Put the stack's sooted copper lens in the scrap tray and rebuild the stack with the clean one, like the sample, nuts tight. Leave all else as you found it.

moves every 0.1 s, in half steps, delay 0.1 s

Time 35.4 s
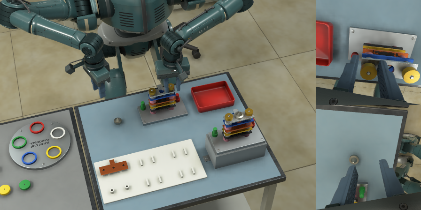C547 R442833568500600499449501586036e374770602 L505837571498600501401498484030e564775619

R496492476500538500500 L480498524
R498490475500538500500 L481498551e507482512
R497490472498540500500 L486500563500500500500e514478518
R495492472498538500500 L498500549
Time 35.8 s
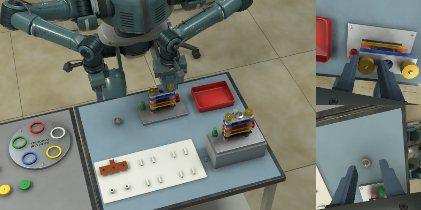C547 R441831562500600499475501597036e375770601 L503837576499600500401499484031e563774619

R496494474500532500500 L516500518
R500496484500518500500 L523500475
R501498494 L518500447
L507500438
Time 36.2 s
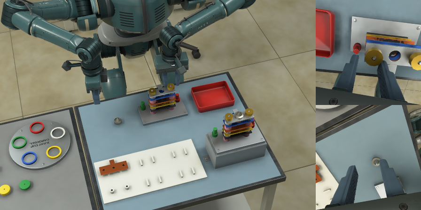C547 R440830558500600499494501600036e377769600 L504837578498600500401498485031e566773621

R502500499500500500500 L503500449
L489500487
L480498524
L481500551e507480514
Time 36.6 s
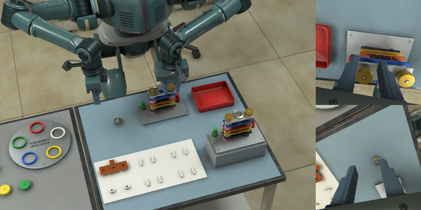C547 R441830558500600499494501600036e377769600 L503837571498600501401499484030e562775618

L487500561
L498500547
L516498518
L522500477
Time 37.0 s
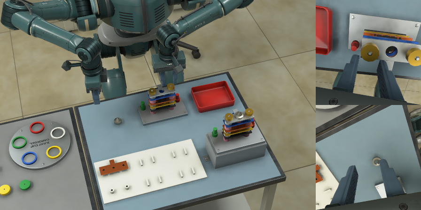C547 R440830558500600499494501600036e377769600 L502837580499600500401499484030e564772621

L517500449
L508500436
L503502447
L489502487
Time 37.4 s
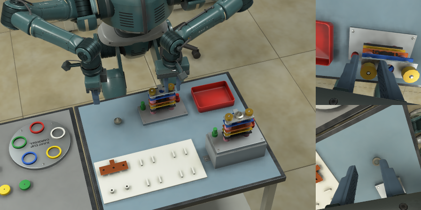C547 R441830558500600499494501600036e377769600 L505837571498600501401498484030e563774619

L480498524
L481498551e509480515
L487498561
L498498547
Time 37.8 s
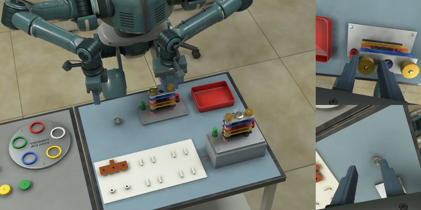C547 R441830558500600499494501600036e377769600 L502837576499600500401499484031e563773619

L516498518
L522502477
L515502448
L508500436
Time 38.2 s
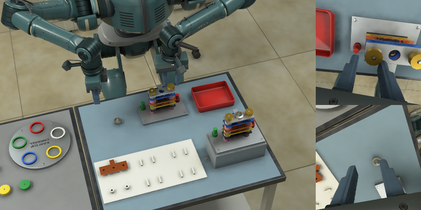C547 R440829558500600499494501600036e377769600 L504836578498600500401498485031e566773621

L503502449
L489500487
L480498524e495488503
L481498551e507480514
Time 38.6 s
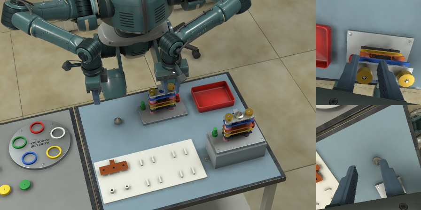C547 R441830558500600499494501600036e377769600 L503836571498600501401499484030e562775618

L487500561e516482518
L498500547
L516500518
L522500477
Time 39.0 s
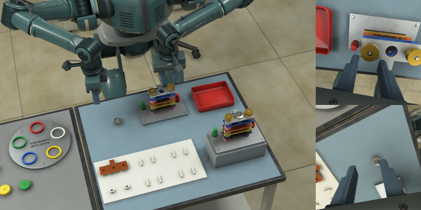C547 R440830558500600499494501600036e377769600 L502836580499600500401499484030e564772621

L517500449
L508500436
L505500446
L497500470
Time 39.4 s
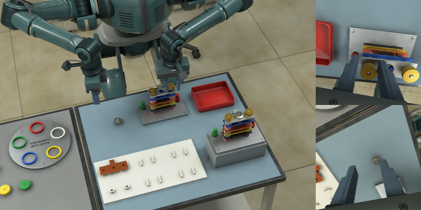C547 R441830558500600499494501600036e377769600 L505836571498600501401498484030e563775619

L496500491
hold
hold
L492500516
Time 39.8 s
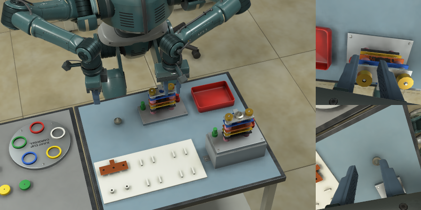C547 R441830558500600499494501600036e377769600 L504836569498600500401499484030e561776618

L481500534e502484509
L480498553
L486498563
L498498549
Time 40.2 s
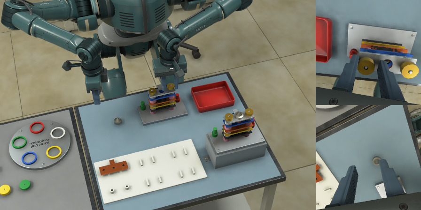C547 R441830558500600499494501600036e377769600 L502836576499600500401499484031e562773620

L516500518
L522502477
L515502448
L508500436
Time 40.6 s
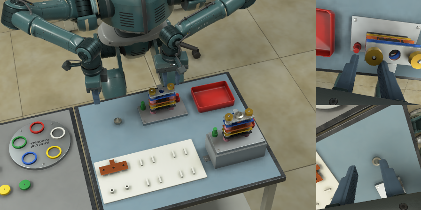C547 R440829558500600499494501600036e377769600 L504836578498600500401498485031e566773622

L503500447e473504483
L489500487
L480498524
L481498551
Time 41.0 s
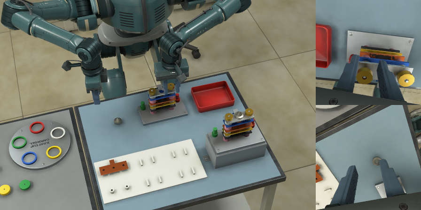C547 R441830558500600499494501600036e377769600 L503836571499600501401499484030e561774618

L486498563
L498498549
L516500517
L523502475
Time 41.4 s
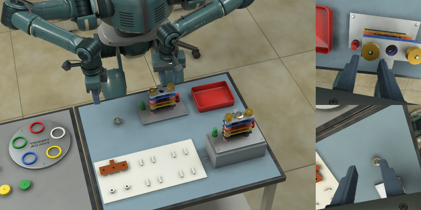C547 R440830558500600499494501600036e377769600 L502836581499600500401499484030e565772621

L518502447e486508488
L507500440
L502500453
L489500487
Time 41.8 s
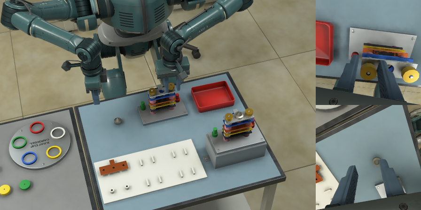C547 R441830558500600499494501600036e377769600 L505836571498600501401498484030e563774620

L481500520
L490498532
L502498525
L505500514
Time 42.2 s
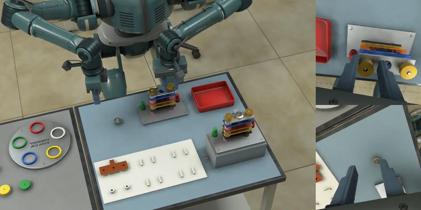C547 R441830558500600499494501600036e377769600 L503836574499600500401499484030e562774619

hold
hold
L500500500500500500491
hold
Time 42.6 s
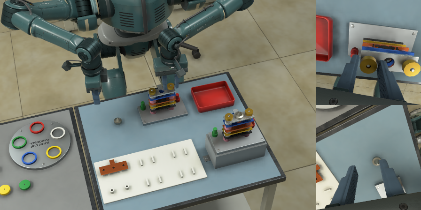C547 R441830558500600499494501600036e377769600 L503836575498600500401499484030e564774620

hold
hold
L500500500500496500500
L500500500500466500496
L500498500500436500500e492482506
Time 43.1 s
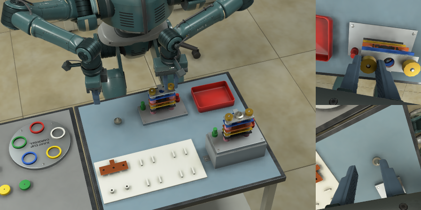C547 R441830558500600499494501600036e377769600 L503836575498600500401498483024e564773620

L500498500500420500500
L500496500500416500500
R500500500 L502496500502416500500e490476508
L502498500500422500500
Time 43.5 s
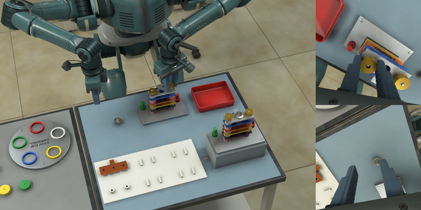C547 R441830558500600499494501600036e377769600 L503836575498600500423499436024e562770621

L500498500500450498500
hold
L500500500500496500500
hold
